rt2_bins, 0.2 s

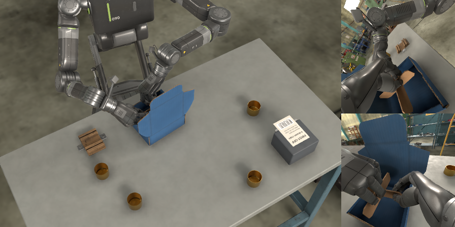R 560 -70 104, -18 67 -71, 95 32 6, 1, tips 16 37 124, 25 53 125, 8 53 126, -10 43 56, -22 42 51. L 511 -27 120, 16 2 -99, -26 97 -3, 0, tips 16 -41 124, 24 -54 125, 6 -53 125, -10 -43 56, -22 -42 51. Base. Camera 1631 -318 1634, -55 19 -81, 34 94 -1

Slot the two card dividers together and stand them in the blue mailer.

0 128 128 128 128 128 128 246 128 126 128 128 129 128 128 130 128 128 128 128 128 128 128 128 128 128 128 128 128 255 128 128 128 128 128 128 128 128 128 128 128 128 128 128 128 128 128 128
